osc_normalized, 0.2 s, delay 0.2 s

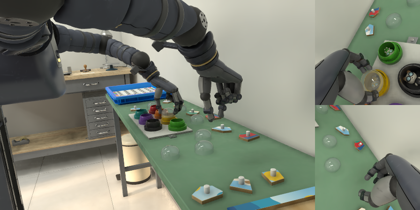R 471 -310 137, 0 0 -100, 91 42 0, 12, tips 15 28 124, 15 66 125, 7 44 74, -10 41 66, -21 39 60. L 488 87 55, 0 0 -100, -80 60 0, 44, tips 15 -15 125, 24 -74 125, 7 -76 125, -10 -43 56, -22 -42 51. Base. Camera 179 -829 301, 27 94 -22, 95 -30 -8

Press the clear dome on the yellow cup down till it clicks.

[0.000, 0.000, 0.000, 0.000, 0.000, 0.000, 0.74, 0.000, 0.000, 0.000, 0.000, 0.000, 0.000, 0.000, 0.000, 0.000, 0.000, 0.000, 0.000, 0.000, 0.000, 0.000, 0.000, 0.002, 0.004, 0.000, 0.000, 0.000, 0.38, 0.000, 0.000, 0.000, 0.000, 0.000, 0.000, 0.000, 0.000, 0.000, 0.000, 0.000, 0.000, 0.000, 0.000, 0.000, 0.000, 0.000, 0.000]
